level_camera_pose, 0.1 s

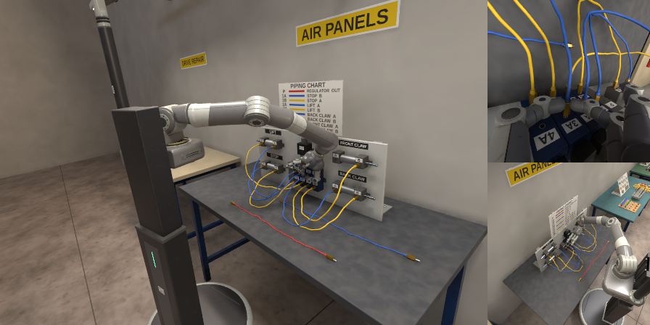R 277 549 1332, -30 82 49, -56 -57 60, 7, tips 0 -18 159, 30 101 174, 0 12 161, -30 105 172. Base. Camera 701, -3 31 95, 100 10 0
R569637583470582549444443560007t500500500i500500500m500500500r500500500 B500500500

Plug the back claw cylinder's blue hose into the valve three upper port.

R567638582473581552446443561014t500495500m500505500r500500501
